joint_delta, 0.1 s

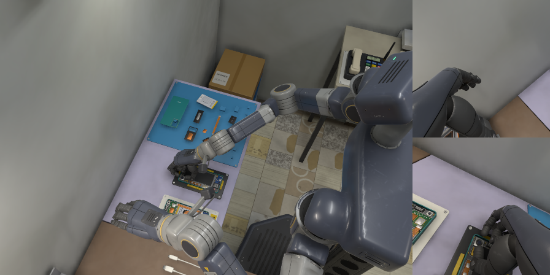R joints 10 52 -82 78 25 -57 68, 522 99 828, -5 27 -96, 98 18 0, 10, tips 18 30 107, 18 64 108, 7 44 69, -10 39 60, -22 40 55. L joints 92 85 -57 111 82 -73 17, 453 390 1157, 26 0 -97, -97 0 -26, 96, tips 15 12 123, 21 -106 124, 4 -106 125, -12 -107 122, -28 -104 102. Torso joints 586. Base. Camera 195 613 2029, 23 -50 -84, -88 -48 4

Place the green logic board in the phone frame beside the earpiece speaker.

R500500500500500500500499t499500500i499500500m500499504r500501504l500500501 B500500500
